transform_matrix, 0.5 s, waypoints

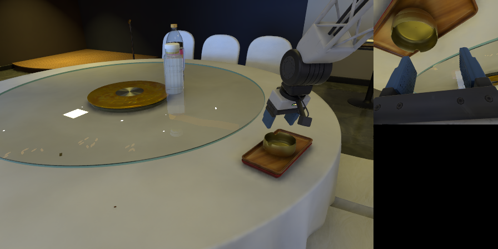R 773 51 156, 35 5 -94, -7 100 3, 68. Camera 143 469 490, 88 -18 -44, -21 -98 -3
matrix: -0.934 -0.070 0.350 0.773 -0.056 0.997 0.050 0.051 -0.352 0.027 -0.936 0.156; gripper: 0.068

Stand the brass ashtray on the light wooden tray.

matrix: -0.936 -0.071 0.346 0.772 -0.056 0.997 0.053 0.052 -0.349 0.030 -0.937 0.158; gripper: 0.094
